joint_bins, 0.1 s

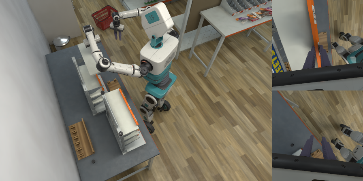R joints 111 11 -105 65 -66 90 125, 542 -63 359, 0 -1 -100, -96 -27 0, 30. L joints 126 44 -103 75 -63 108 5, 485 288 486, -3 -7 -100, -49 -87 8, 16. Torso joints 400. Base. Camera -486 1033 1709, 32 -43 -84, -81 -59 -1

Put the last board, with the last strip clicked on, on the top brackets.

128 128 128 128 128 128 128 60 128 142 127 139 124 128 125 0 128 128 128 128
